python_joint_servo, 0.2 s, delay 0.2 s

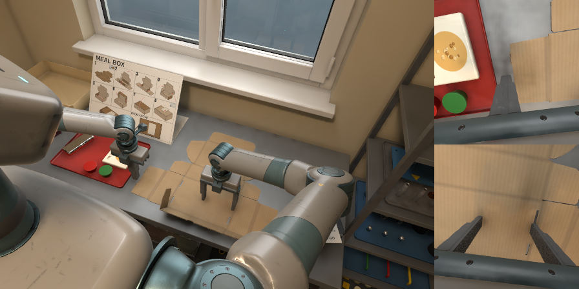R joints 67 23 -104 90 67 -69 74, 561 -92 15, 1 0 -100, 0 -100 0, 105. L joints 60 42 -92 98 63 -71 60, 545 247 18, 0 0 -100, 0 -100 0, 0. Torso joints 857. Base. Camera -12 -248 968, 65 20 -73, 35 -94 5
right.servo_j([1.176, 0.409, -1.808, 1.578, 1.169, -1.197, 1.287])
right.gripper.move(0.105)
left.servo_j([1.040, 0.742, -1.609, 1.711, 1.102, -1.244, 1.053])
left.gripper.move(0.000)
torso.move(0.857)
base.move(0.000, 0.000, 0.000)

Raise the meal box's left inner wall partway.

right.servo_j([1.162, 0.403, -1.815, 1.563, 1.162, -1.185, 1.278])
left.servo_j([1.033, 0.725, -1.608, 1.704, 1.092, -1.245, 1.064])
torso.move(0.856)
